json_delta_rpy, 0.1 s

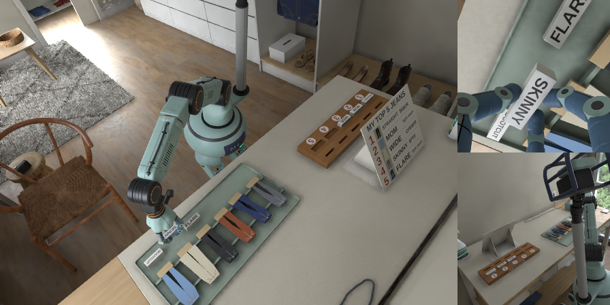R 319 -545 75, 1 0 -100, 100 6 1, 22, tips 0 -23 147, 13 11 145, -13 11 145. Base. Camera 912 -621 1001, -57 37 -74, 67 73 -15

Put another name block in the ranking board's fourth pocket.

{"arm": {"position": {"x": 2.2, "y": 3.6, "z": 4.3}, "grip": 0.05}}
